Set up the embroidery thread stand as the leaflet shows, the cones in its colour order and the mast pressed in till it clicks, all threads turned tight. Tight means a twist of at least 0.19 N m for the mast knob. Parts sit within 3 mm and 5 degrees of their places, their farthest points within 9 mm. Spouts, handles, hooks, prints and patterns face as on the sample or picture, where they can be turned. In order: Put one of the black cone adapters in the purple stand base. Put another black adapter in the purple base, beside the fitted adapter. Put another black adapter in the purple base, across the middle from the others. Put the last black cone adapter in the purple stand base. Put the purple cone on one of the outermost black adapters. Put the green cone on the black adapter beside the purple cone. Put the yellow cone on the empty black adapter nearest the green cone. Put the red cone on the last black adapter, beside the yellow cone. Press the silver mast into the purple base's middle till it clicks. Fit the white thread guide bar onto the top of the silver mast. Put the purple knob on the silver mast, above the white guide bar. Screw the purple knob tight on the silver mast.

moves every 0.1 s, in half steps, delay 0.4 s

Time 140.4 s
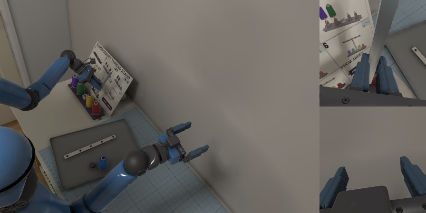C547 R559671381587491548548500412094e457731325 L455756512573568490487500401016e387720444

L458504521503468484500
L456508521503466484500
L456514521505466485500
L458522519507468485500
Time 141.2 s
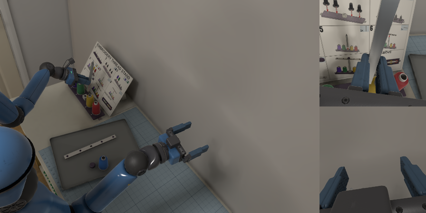C547 R559671381587491548548500412094e457731325 L437758523582548532537500407016e375730426

L493550505505482493500
L498536500
L498516500500498500500
hold
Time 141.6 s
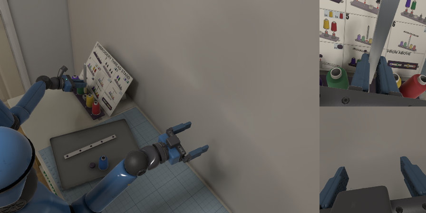C547 R559671381587491548548500412094e457731325 L431767526576537554558500418016e373732417

hold
hold
hold
hold
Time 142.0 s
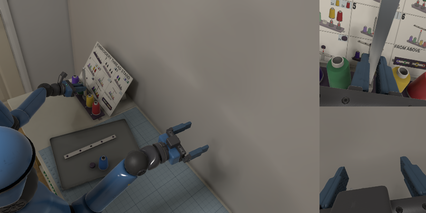C547 R559671381587491548548500412094e457731325 L430774526573534559562500422016e373732416

L502498500
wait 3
L500500500
L500504500
L500508500
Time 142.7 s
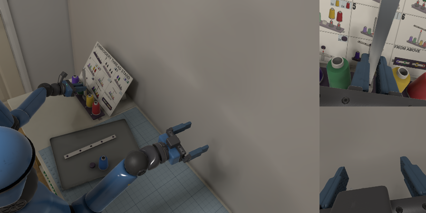C547 R559671381587491548548500412094e457731325 L430773527574534558562500422016e373732416

L500510500502498500500
L500510500
L500510498
L500510498
L500512500
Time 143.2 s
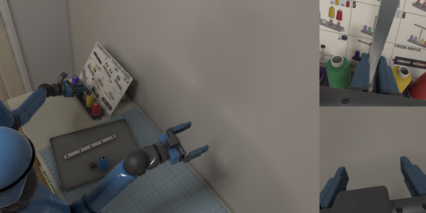C547 R559671381587491548548500412094e457731325 L430775527573534559562500422016e374732417

L500512500
L500512500
L500510500
L500508500
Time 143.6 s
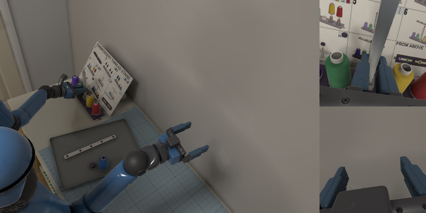C547 R559671381587491548548500412094e457731325 L430778526573534560563501422016e374732417

L500508500
hold
hold
hold
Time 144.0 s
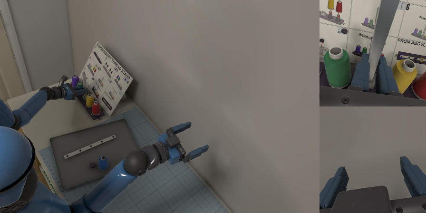C547 R559671381587491548548500412094e457731325 L430780527573534559563500422016e374732418

L500506500
L500514500
L502520500
L502526502
hold
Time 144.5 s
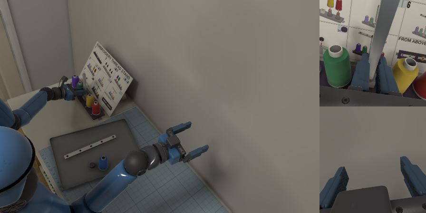C547 R559671381587491548548500412094e457731325 L430781527573534559563500422016e374732418

L502526500498500502500
hold
hold
L502510500
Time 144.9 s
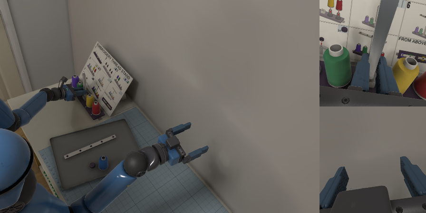C547 R559671380587491548548500412094e457731325 L430781527573533560563500422016e374731420

L502496498
L502492498
hold
hold
